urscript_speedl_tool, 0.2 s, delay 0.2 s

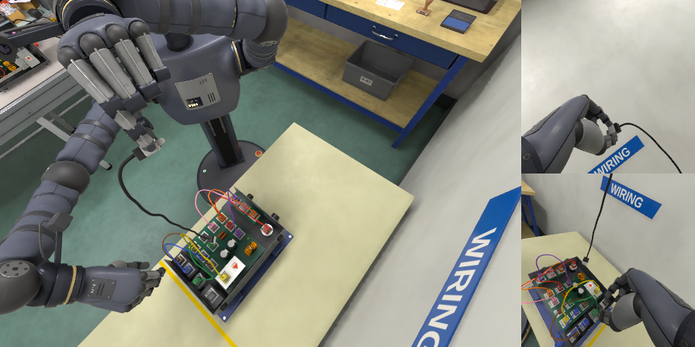R -282 540 39, 8 96 26, 96 0 -27, 12, tips 15 28 124, 16 66 125, 6 44 74, -10 41 66, -21 39 60. L -130 189 135, 43 61 -66, -34 79 51, 4, tips 15 -32 124, 16 -58 125, 7 -45 63, -11 -43 55, -22 -42 51. Base. Camera 862, -7 90 43, 100 8 0

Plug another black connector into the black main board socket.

speedl(in_tool([0.000, 0.000, 0.000, 0.00, 0.00, 0.00]), a=5) # right
rq_move(223) # right
set_thumb([0.000, 0.000, 0.000]) # right
set_index([0.000, 0.000, 0.000]) # right
set_middle([0.000, 0.000, 0.000]) # right
set_ring([0.000, 0.000, 0.000]) # right
set_little([0.000, 0.000, 0.000]) # right
speedl(in_tool([0.037, 0.071, -0.106, 0.11, 0.01, -0.01]), a=5) # left
rq_move(255) # left
set_thumb([0.000, 0.000, 0.000]) # left
set_index([0.000, 0.000, 0.000]) # left
set_middle([0.000, 0.000, 0.000]) # left
set_ring([0.000, 0.000, 0.000]) # left
set_little([0.000, 0.000, 0.000]) # left
set_base([0.000, 0.000, 0.00])
